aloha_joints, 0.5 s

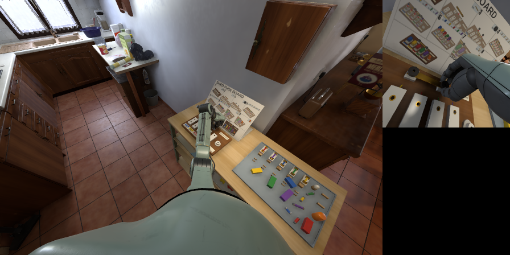R joints -12 35 72 -29 -84 51, 775 57 880, 0 1 -100, 74 -67 0, 15, tips 14 39 148, 31 72 150, 8 75 150, -14 51 69. Torso joints 637. Base. Camera 104 25 1614, 62 21 -76, 32 -95 0
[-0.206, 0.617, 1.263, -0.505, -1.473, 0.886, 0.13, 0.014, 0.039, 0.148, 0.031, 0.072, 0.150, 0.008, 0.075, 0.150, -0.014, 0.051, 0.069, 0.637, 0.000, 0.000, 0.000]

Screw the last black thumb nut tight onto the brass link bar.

[-0.245, 0.712, 1.091, -0.623, -1.597, 1.223, 0.00, 0.027, 0.068, 0.137, 0.029, 0.057, 0.145, 0.007, 0.059, 0.143, -0.014, 0.051, 0.067, 0.637, 0.000, 0.000, 0.000]
